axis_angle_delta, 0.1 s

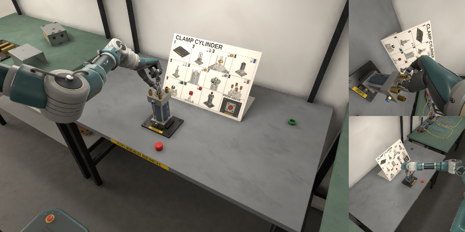R 636 -364 197, 6 -51 -86, 99 12 0, 7, tips 15 31 124, 16 62 126, 7 44 66, -10 41 57, -22 39 53. Base. Camera -12 -885 771, 61 42 -67, 53 -85 -6

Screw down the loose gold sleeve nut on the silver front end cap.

position: 0.1 0.0 0.1; rotation: 0.03 -0.04 1.00 11.0; gripper: 0.7; thumb: 0.0 0.0 0.0; index: -0.1 0.0 -0.1; middle: 0.0 0.0 -0.1; ring: 0.0 0.0 0.0; little: 0.0 0.0 0.0
base: 0.0 0.0 0.0
